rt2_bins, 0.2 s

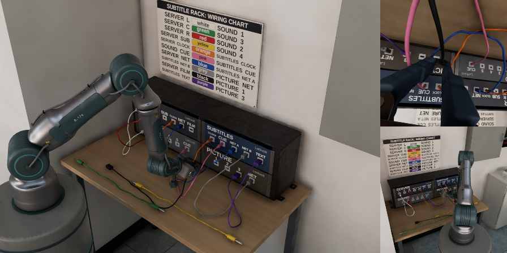R 539 -327 107, 84 -10 -54, 20 97 13, 20. Base. Camera -738 -980 1170, 76 40 -52, 46 -89 -1

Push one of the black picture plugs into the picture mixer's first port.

0 160 119 113 128 128 128 221 128 128 128
